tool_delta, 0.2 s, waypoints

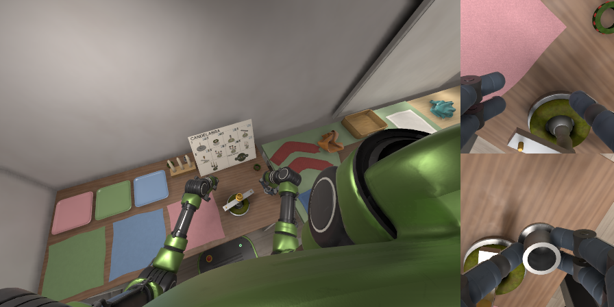R 206 889 324, 4 100 -6, 76 -7 -64, 20, tips 0 -18 145, 12 19 146, -12 19 147. L -105 906 311, 0 100 0, 54 0 84, 55, tips 0 37 145, 12 -36 146, -12 -35 146. Base. Head -20 58. Camera 1073, 0 85 53, 100 0 0

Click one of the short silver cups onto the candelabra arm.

R477459486501500500485t500519492i500484494m500482493 L500500500500500500501t500500500i500500500m500500500 B500500500 E499500
